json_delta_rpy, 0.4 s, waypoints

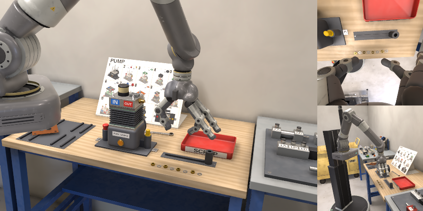R 561 -4 923, 1 0 -100, 65 -76 1, 60, tips 0 -42 167, 30 124 157, 0 41 169, -30 123 158. Base. Camera 46 -879 1354, 42 85 -33, 90 -43 4

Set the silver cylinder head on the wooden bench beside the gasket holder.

{"arm": {"position": {"x": -34.6, "y": 65.7, "z": 44.1}, "rotation": {"roll": 0.1, "pitch": 0.2, "yaw": 28.7}, "thumb": {"thumb_x": 0.0, "thumb_y": 0.0, "thumb_z": 0.2}, "index": {"index_x": 0.0, "index_y": 0.1, "index_z": -0.1}, "middle": {"middle_x": 0.0, "middle_y": 0.3, "middle_z": 0.5}, "ring": {"ring_x": 0.0, "ring_y": 1.4, "ring_z": -1.0}}, "base": {"forward": -0.1, "left": 0.0, "turn_left": 0.0}}
